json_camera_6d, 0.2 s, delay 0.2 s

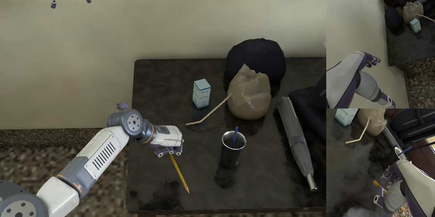R 23 134 978, 15 73 66, 91 -37 20, 0, tips 18 34 106, 19 53 107, 7 44 65, -10 42 58, -21 41 53. L -309 -359 1087, 0 71 70, -93 26 -27, 96, tips 15 12 123, 21 -106 124, 4 -106 125, -13 -107 122, -28 -104 102. Base. Camera 868, 0 -71 -70
{"right": {"position": [0.023, 0.134, 0.978], "rotation": [-0.389, -0.572, 0.722, 0.908, -0.370, 0.197], "gripper": 0.000, "thumb": [0.018, 0.034, 0.106], "index": [0.019, 0.053, 0.107], "middle": [0.007, 0.044, 0.065], "ring": [-0.010, 0.042, 0.058], "little": [-0.021, 0.041, 0.053]}, "left": {"position": [-0.309, -0.359, 1.087], "rotation": [0.374, 0.652, -0.660, -0.927, 0.262, -0.268], "gripper": 0.096, "thumb": [0.015, 0.012, 0.123], "index": [0.021, -0.106, 0.124], "middle": [0.004, -0.106, 0.125], "ring": [-0.013, -0.107, 0.122], "little": [-0.028, -0.104, 0.102]}, "base": [0.000, 0.000, 0.000]}

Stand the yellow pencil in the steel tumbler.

{"right": {"position": [0.037, 0.101, 0.948], "rotation": [-0.221, -0.769, 0.600, 0.951, -0.306, -0.043], "gripper": 0.000, "thumb": [0.018, 0.034, 0.105], "index": [0.019, 0.050, 0.106], "middle": [0.007, 0.044, 0.065], "ring": [-0.010, 0.042, 0.058], "little": [-0.021, 0.041, 0.053]}, "left": {"position": [-0.309, -0.359, 1.087], "rotation": [0.374, 0.652, -0.659, -0.927, 0.262, -0.268], "gripper": 0.096, "thumb": [0.015, 0.012, 0.123], "index": [0.021, -0.106, 0.124], "middle": [0.004, -0.106, 0.125], "ring": [-0.013, -0.107, 0.122], "little": [-0.028, -0.104, 0.102]}, "base": [0.000, 0.000, 0.000]}
